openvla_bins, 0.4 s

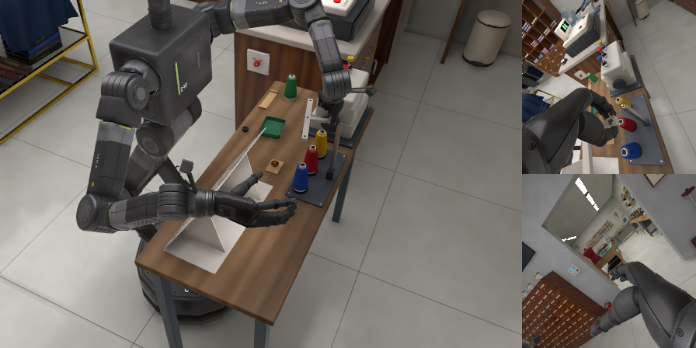R 30 34 1026, 79 -37 49, 61 53 -59, 96, tips 15 -12 123, 21 106 124, 4 106 125, -13 107 122, -28 104 102. L 232 -179 1490, -2 72 69, -11 68 -72, 17, tips 15 -29 124, 24 -60 126, 6 -62 125, -10 -38 59, -21 -39 53. Base. Camera 1240, 3 -70 -71

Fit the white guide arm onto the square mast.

128 128 128 128 128 128 255 128 128 128 128 128 128 128 128 128 128 128 128 128 128 128 149 112 137 131 162 160 4 128 128 128 128 128 128 128 128 128 128 128 128 128 128 128 128 128 128
